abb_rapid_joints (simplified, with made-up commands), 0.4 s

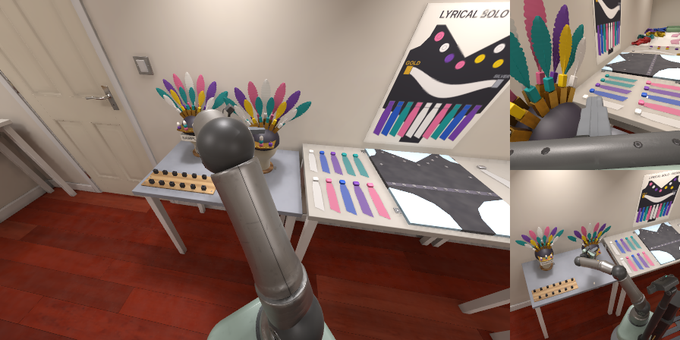R joints -14 30 -18 88 -71 86 116, 570 -206 285, -11 -98 -17, -99 11 1, 0. Torso joints 331. Base. Head -27 40. Camera 9 111 612, 68 -35 -64, -45 -89 0
MoveAbsJ [-13.7,29.8,-17.6,88.4,-71.3,85.7,115.7], v10, fine, tool0;
g_MoveTo 0.0;
Set_torso [330.7];
Set_base [0.0,0.0,0.0];
Set_head [-27.0,40.0];

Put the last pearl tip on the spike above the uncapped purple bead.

MoveAbsJ [-14.5,23.3,-14.9,90.6,-68.5,86.8,95.2], v150, fine, tool0;
g_MoveTo 0.2;
